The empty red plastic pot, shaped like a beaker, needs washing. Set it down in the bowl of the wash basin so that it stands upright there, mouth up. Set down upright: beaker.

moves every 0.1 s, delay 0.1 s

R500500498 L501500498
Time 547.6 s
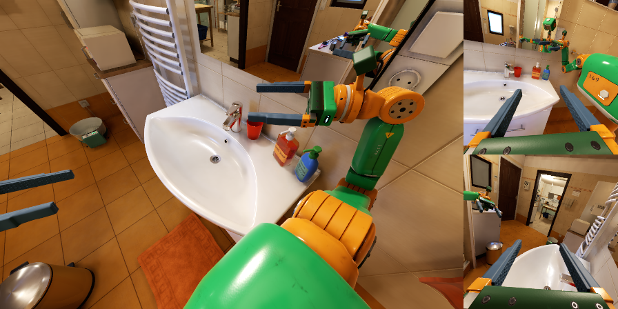C549 R512548324406515529526482595080e570585287 L430562280587519546549473417080e410556213

R500502498 L501502498
R500508499e500508500 L500509499e500509502
R500516499e500516501 L500517499e500517502
R500523499e499522499 L501522499e500522501
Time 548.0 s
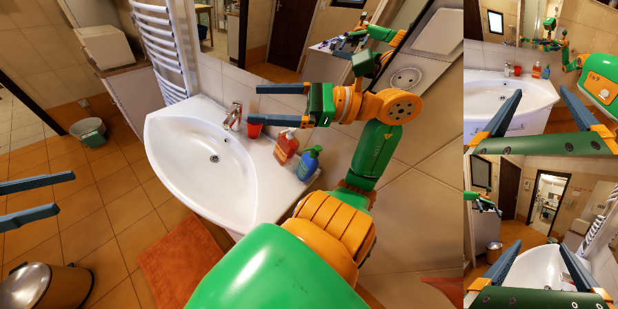C549 R512548324406515529526482595080e570586287 L430563280587519546549473417080e410556214

R501524499e499523498 L500523499e500521500
R501521498e500521499 L500522498e500520500
R500519498e500520501 L501520498e500520501
R500519498e500519501 L501519498e500520501
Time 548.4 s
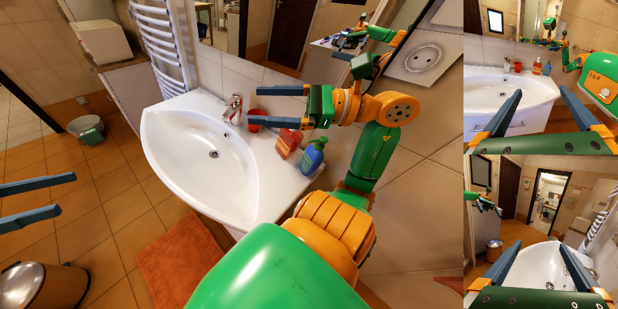C549 R512549324405515529526482595080e569587286 L430564279587519546549473417080e410557213

R500519499e500519500 L500519499e500520501
R500517499e501517501 L500516499e500518501
R500510499e502512504 L501510498e500514501
hold
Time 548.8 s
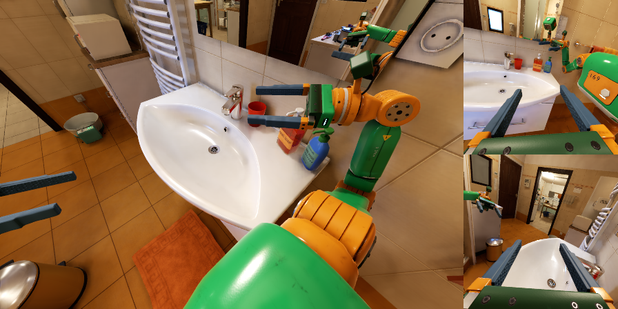C549 R512548324406515529526482595080e570585287 L430562279587519546549473418080e410556213

R501500498
hold
hold
hold
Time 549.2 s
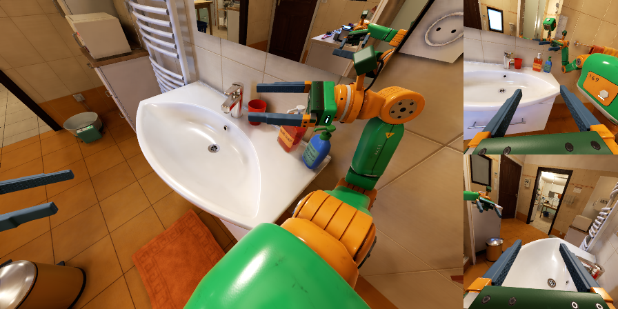C549 R512548324406515529526482595080e570585287 L430562279587519546549473417080e410556213

hold
R498501500499500500500
R496502501497499500500
R493503502495499499500e497499507 L500500499
R489505503494499499500e494499510
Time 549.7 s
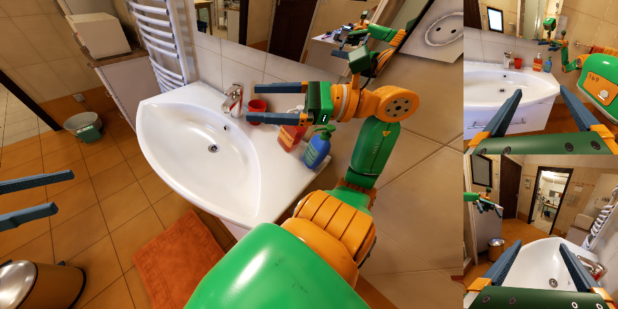C549 R510548325405517527525486596080e569585289 L430562280587519546549473417080e410556213

R486507504492499498500e493499511
R483509504490499497500e492497513
R481510505488499496500e491496514
R479512506487500495500e490494515
